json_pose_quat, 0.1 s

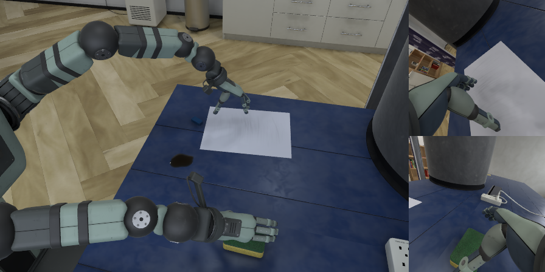R 729 53 91, 4 60 -80, 100 -1 4, 81, tips 12 -29 92, 18 107 92, 3 108 93, -11 108 90. L 622 453 67, -5 -10 -99, -92 -38 9, 81, tips 13 10 103, 18 -89 104, 3 -89 105, -11 -90 102. Camera 760 -351 726, -20 70 -69, 97 25 -2
{"right": {"position": [0.729, 0.053, 0.091], "rotation": [0.209, -0.671, -0.670, -0.238], "gripper": 0.081, "thumb": [0.012, -0.029, 0.092], "index": [0.018, 0.107, 0.092], "middle": [0.003, 0.108, 0.093], "ring": [-0.011, 0.108, 0.090]}, "left": {"position": [0.622, 0.453, 0.067], "rotation": [0.055, 0.832, -0.552, 0.005], "gripper": 0.081, "thumb": [0.013, 0.010, 0.103], "index": [0.018, -0.089, 0.104], "middle": [0.003, -0.089, 0.105], "ring": [-0.011, -0.090, 0.102]}}

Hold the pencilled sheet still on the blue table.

{"right": {"position": [0.740, 0.057, 0.082], "rotation": [0.211, -0.671, -0.666, -0.249], "ring": [-0.011, 0.108, 0.091]}, "left": {"position": [0.631, 0.458, 0.056], "rotation": [0.051, 0.834, -0.549, 0.005]}}
